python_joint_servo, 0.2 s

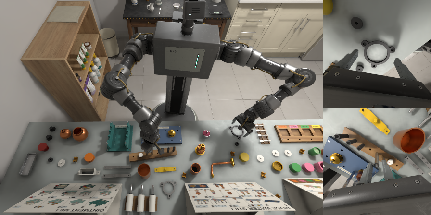R joints 100 11 -117 81 -67 14 99, 582 -132 138, 0 0 -100, 87 -49 0, 28. L joints 89 70 -120 123 -64 -17 87, 344 433 44, 0 0 -100, -80 -60 0, 104. Torso joints 727. Base. Camera 911 -43 1090, -54 -6 -84, -12 99 1
right.servo_j([1.746, 0.198, -2.041, 1.411, -1.169, 0.238, 1.736])
right.gripper.move(0.028)
left.servo_j([1.561, 1.214, -2.099, 2.154, -1.113, -0.290, 1.520])
left.gripper.move(0.104)
torso.move(0.727)
base.move(0.000, 0.000, 0.000)

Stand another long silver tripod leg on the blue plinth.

right.servo_j([1.718, 0.197, -2.046, 1.403, -1.153, 0.214, 1.732])
